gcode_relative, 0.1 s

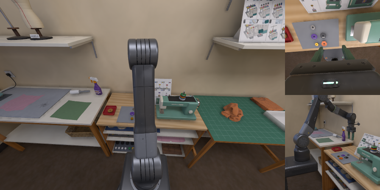R 580 8 264, 0 0 -100, 2 -100 0, 63. Base. Camera -82 6 776, 79 5 -62, 7 -100 0

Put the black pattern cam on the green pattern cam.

G91 G1 X-1.0 Y17.1 Z-15.6
